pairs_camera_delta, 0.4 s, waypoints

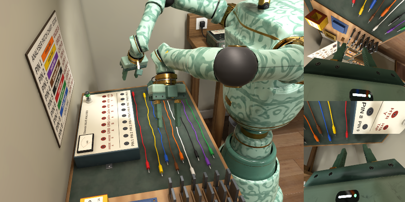R -101 -116 1177, -24 54 81, -88 23 -42, 50. L 53 70 787, 6 100 -7, 94 -3 34, 50. Base. Camera 699, -6 -82 -56

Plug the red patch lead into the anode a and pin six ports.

R: position x=+1 y=+2 z=+30 rotation rx=+0.5 ry=+15.5 rz=+5.8 | L: position x=-43 y=+42 z=+42 rotation rx=-8.3 ry=+23.1 rz=+6.9 | base forward=+0 left=+0 turn_left=+0.0
